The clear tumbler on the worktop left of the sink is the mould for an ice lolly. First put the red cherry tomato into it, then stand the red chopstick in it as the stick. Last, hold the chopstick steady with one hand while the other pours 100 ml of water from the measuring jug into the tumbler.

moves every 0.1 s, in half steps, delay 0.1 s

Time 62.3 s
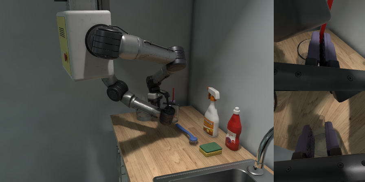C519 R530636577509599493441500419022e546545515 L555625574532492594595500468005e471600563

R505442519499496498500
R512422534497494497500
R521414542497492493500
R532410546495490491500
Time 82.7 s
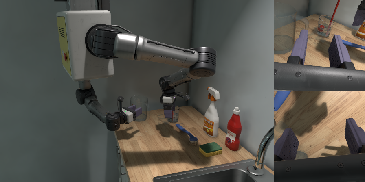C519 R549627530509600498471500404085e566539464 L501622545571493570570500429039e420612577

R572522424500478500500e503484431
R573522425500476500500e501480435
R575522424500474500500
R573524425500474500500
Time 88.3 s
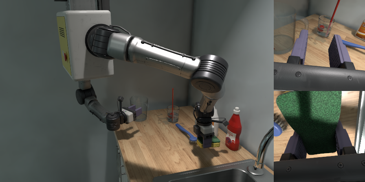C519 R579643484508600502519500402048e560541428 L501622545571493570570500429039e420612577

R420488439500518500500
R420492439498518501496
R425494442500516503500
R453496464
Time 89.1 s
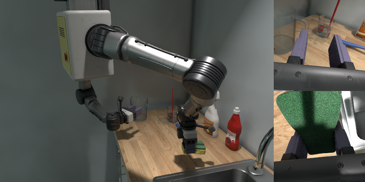C519 R558640469508600500503500400045e550539408 L501622545571493570570500429039e420612577

hold
R500500500500500500496 B499500506
B497500517
B494501530
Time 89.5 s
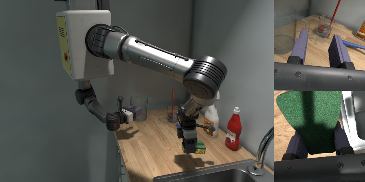C519 R558640471508600501505500400044e552539410 L500622546570493571571500430039e418612576

B492502542
R500500503500500500496 B490503552
B488503561
B487504569
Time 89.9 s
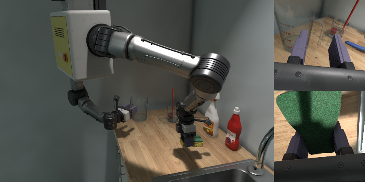C519 R559640487508600502519500402043e561539426 L490622553559493580581500441039e404612571

B486505575
R498500501500500500496 B486506579
B486507581
R500500500500500500506 B486508580
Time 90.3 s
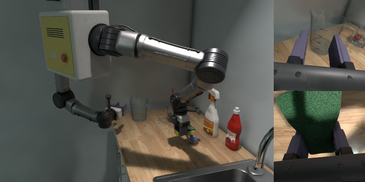C519 R555640510507600503538500408042e568539447 L475622561542493590591500458039e390612564

B487509578
B488509574
B490509568
B491508559
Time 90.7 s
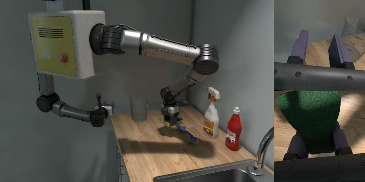C519 R543640539506600504560500420041e571539484 L453623569519493598598500481039e368612548

R500500500 B493507550
B495506539
B497504527
B498502515
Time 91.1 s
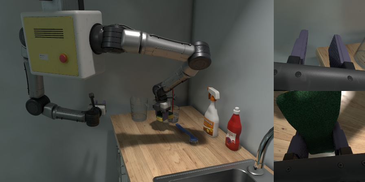C519 R535640552505600505569500427041e569539501 L442622571507493599600500493039e360612540

hold
hold
hold
hold
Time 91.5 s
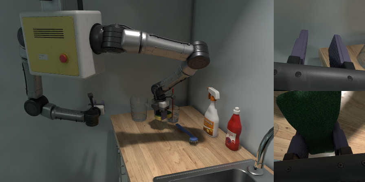C519 R534640553505600505569500428041e569539502 L441622571506493600600500494039e359612540

hold
R508520504500492500500
R515542511500484500500
R521556515500480500500
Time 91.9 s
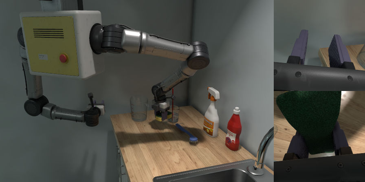C519 R536644554505600505573500432041e569541504 L441622571506493600600500494039e359612540

R521560515500480500500
R519554515500484500500
R513546513502486500500
R509534511502490498500e489526509
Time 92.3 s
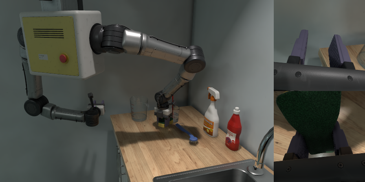C519 R540655557504600506581500442041e566546510 L441622571506493600600500494039e359612540

R506524506500494498500e492524502
R502514508
R497508512
R493504514500502500500
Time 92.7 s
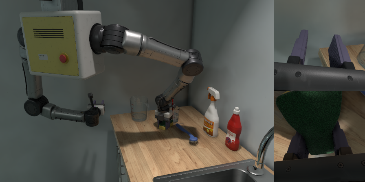C519 R540659558505600506583500444041e565549511 L441622571506493600600500494039e359612540

R489504515500504500500
R487502515500506502500
R485502515
R485502515502504500500
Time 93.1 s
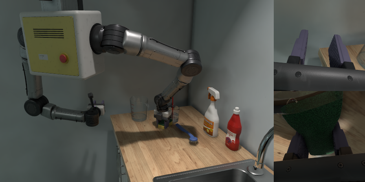C519 R538659561505600506581500441041e564550513 L441623571506493600600500494039e359612540

R487502513500504500500
R489502509500504500500
R491502510
hold
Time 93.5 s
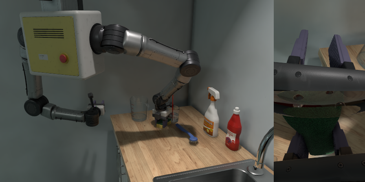C519 R537659563505600506579500439041e563551515 L441622571506493600600500494039e359612540

hold
hold
R496492494500502502500
R497478486500504502500
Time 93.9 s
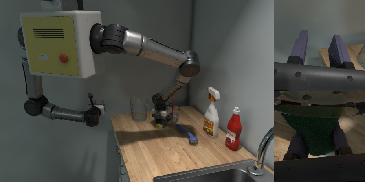C519 R536658563505600506579500439041e563551515 L441622571506493600600500494039e359612540

R499456474500510500500
R500438466500518500500
R496420468500528500500
R491412475500534500500
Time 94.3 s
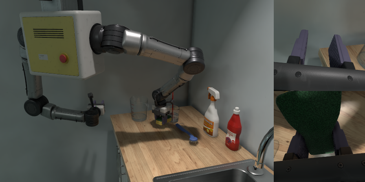C519 R536649558505600506573500432041e566547509 L441622571506493600600500494039e359612540

R491414489500536500500
R490420499500538500500
R487428511500540500500
R487434519498540500500e504476508
